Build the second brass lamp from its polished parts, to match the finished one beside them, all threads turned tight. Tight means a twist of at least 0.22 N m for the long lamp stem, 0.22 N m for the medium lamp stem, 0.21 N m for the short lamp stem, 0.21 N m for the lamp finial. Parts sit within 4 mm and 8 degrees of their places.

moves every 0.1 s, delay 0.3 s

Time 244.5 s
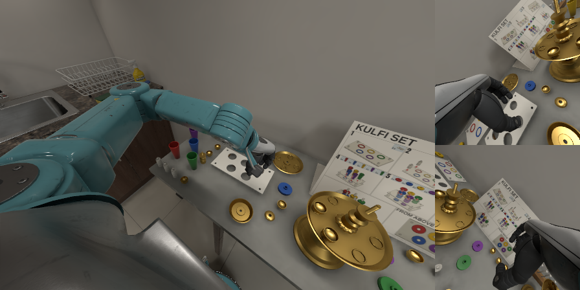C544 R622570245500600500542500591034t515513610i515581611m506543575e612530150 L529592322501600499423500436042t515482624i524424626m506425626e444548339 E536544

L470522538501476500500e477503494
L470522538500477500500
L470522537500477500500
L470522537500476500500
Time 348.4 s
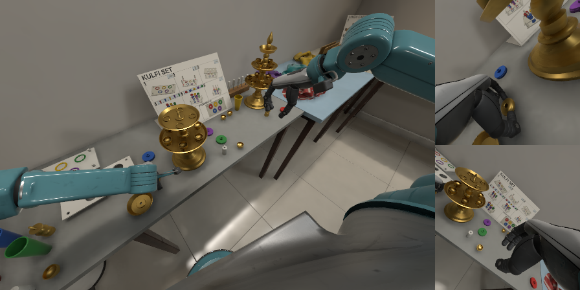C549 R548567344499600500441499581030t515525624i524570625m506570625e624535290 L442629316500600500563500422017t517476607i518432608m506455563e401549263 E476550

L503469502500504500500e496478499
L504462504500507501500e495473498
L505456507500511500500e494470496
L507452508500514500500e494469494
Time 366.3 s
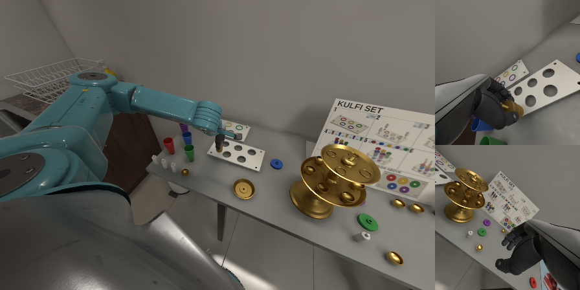C546 R624568241500600501546499589030t515525624i524570625m506570625e610537148 L504602353500600500482500402020t516471624i524436626m506436625e427544337 E539546

R500474500e500477501 L500472500e498487495
R500477500e499479500 L500476500e500487496
R500479500e499480500 L500479500e500488496
R500481500e499481500 L500481500t500484495e500488496
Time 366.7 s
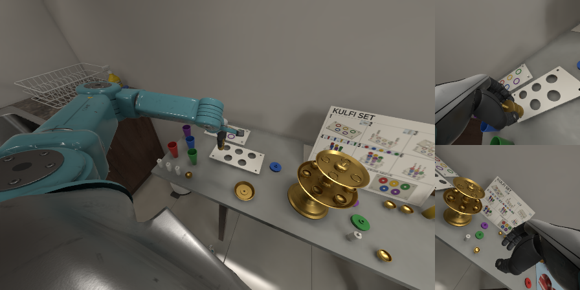C546 R626567243500600501546499589030t515525624i524570625m506570625e612536151 L506600355501600500482500402020t516471624i524436626m506436625e428548337 E539546

R500482500e499482500 L500482500e500488496
R500483500e499483500 L500482500e500488497
R500483500e499484500 L500482500e500488497
R501484500e499484500 L500484500e500489497
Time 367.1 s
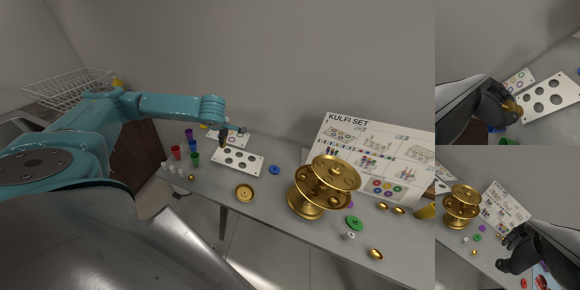C546 R628566245500600501546499589030t515525624i524570625m506570625e614536153 L508600357501600500482500402020t515471624i524436626m506436625e429551338 E539546

R500484500e500484500 L500483500e501489497
R500484500e500485500 L500484500e501490497
R500485500e500486500 L500485500e501491497
R500486500e500487500 L500485500e501491497
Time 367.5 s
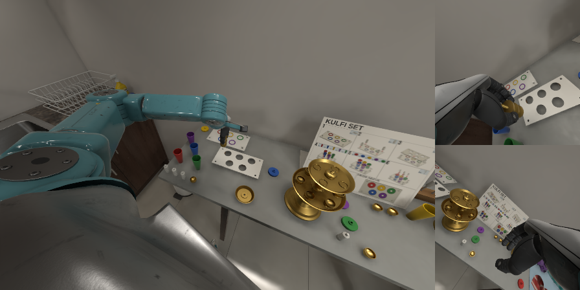C546 R629566247500600501546499589030t515525624i524570625m506570625e615536154 L509600358501600500482500402020t515471624i524437626m506436625e430553338 E539546

R500486500e500488501 L500485500e501492496
R500484500e501489502 L500484500e502493496
R500486500e500489501 L500485500e502494495
R501490501e499487500 L500489500e502496494
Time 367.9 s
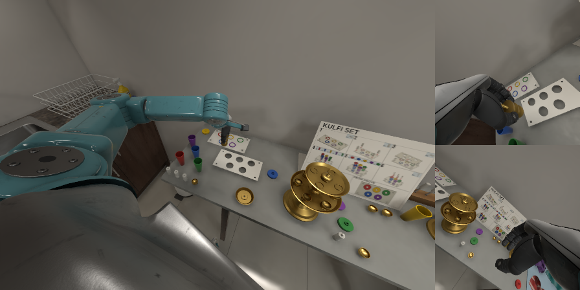C546 R630566248500600501546499589030t515525624i524570625m506570625e615536155 L510600360501600500482500402020t515472624i524437626m506436625e431556338 E539546

Re499492499 Le502501495
L500499500500500501500
L500500500
R500499500 L501498500500500500500
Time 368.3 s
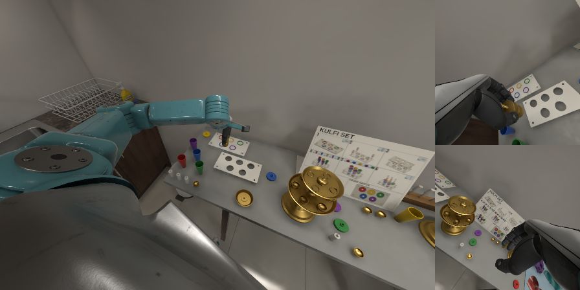C546 R631569249500600501546499589030t515525624i524570625m506570625e616539157 L511603361500600500482500402020t515472624i524437625m506436625e433562337 E539546

hold
B501499498
B504491489
L500499500t502484496 B510477472
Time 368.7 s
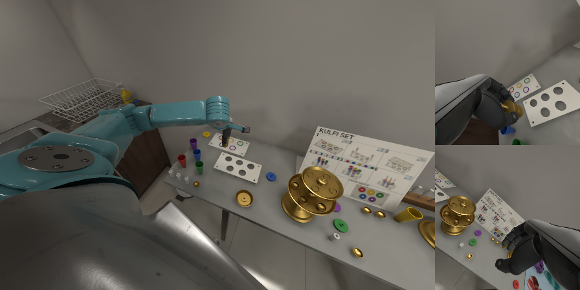C546 R631569249500600501546499589030t515525624i524570625m506570625e616539157 L511603361500600500482500402020t515472624i524437625m506436625e433562336 E539546

B515463456
B518454445
B520451442
B519455445
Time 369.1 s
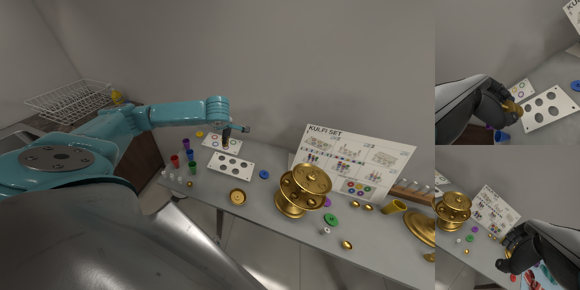C546 R631569249501600501546499589030t515525624i524570625m506570625e617539156 L511603361501600499482500402020t515472624i524437625m506436625e434562336 E539546

B515463455
B510476470
B504490487
hold
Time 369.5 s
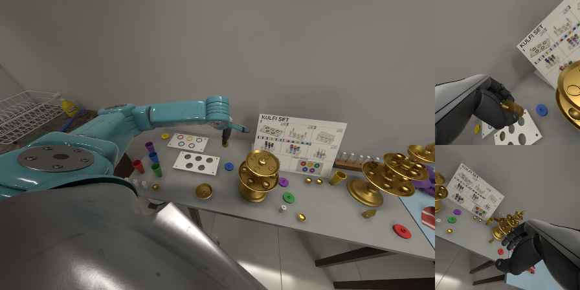C546 R631569249500600501546499589030t515525624i524570625m506570625e614539158 L510603361500600500482500402020t515472624i524437625m506436625e429562336 E539546

hold
hold
hold
hold
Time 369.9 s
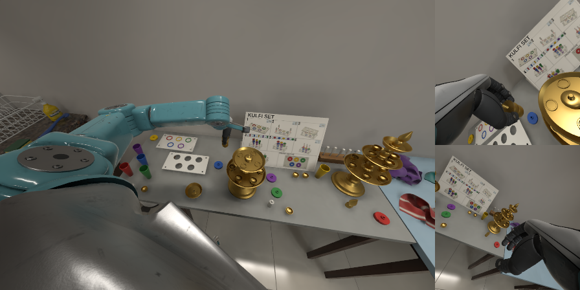C546 R631569249500600501546499589030t515525624i524570625m506570625e617539156 L511603361500600500482500402020t515472624i524437625m506436625e433562336 E539546

hold
hold
hold
hold
